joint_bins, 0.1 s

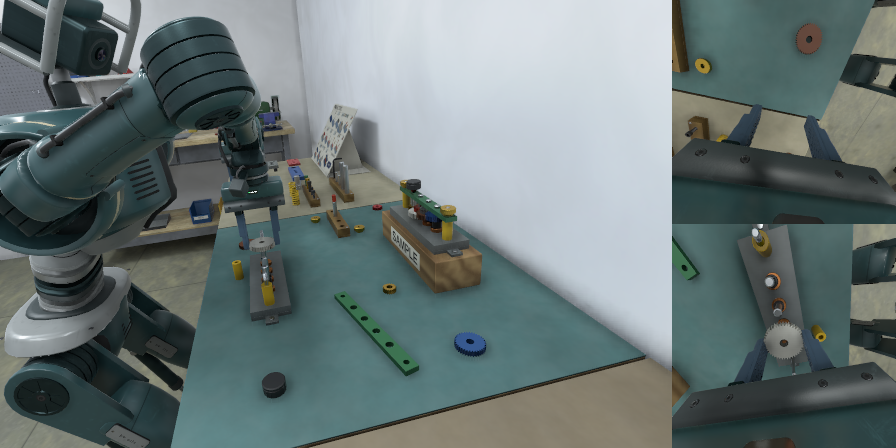R joints 118 31 -111 127 -74 71 0, 320 -85 93, 0 0 -100, -100 1 0, 48. L joints 124 62 -111 137 -73 85 -19, 302 217 127, 0 0 -100, -100 0 0, 61. Torso joints 347. Base. Camera 342 -775 384, 17 91 -37, 97 -22 -8

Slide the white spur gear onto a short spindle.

127 128 128 128 127 128 128 90 128 128 128 128 128 128 128 140 128 128 128 128
